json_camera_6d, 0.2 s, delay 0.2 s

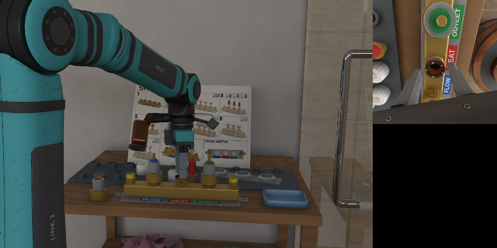R -14 128 1184, -1 98 19, 18 18 -97, 45. Camera 421, 1 -98 -19
{"arm": {"position": [-0.014, 0.128, 1.184], "rotation": [0.983, -0.027, 0.181, 0.183, 0.183, -0.966], "gripper": 0.045}}

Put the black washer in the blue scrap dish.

{"arm": {"position": [-0.013, 0.133, 1.184], "rotation": [0.983, -0.027, 0.181, 0.183, 0.182, -0.966], "gripper": 0.045}}
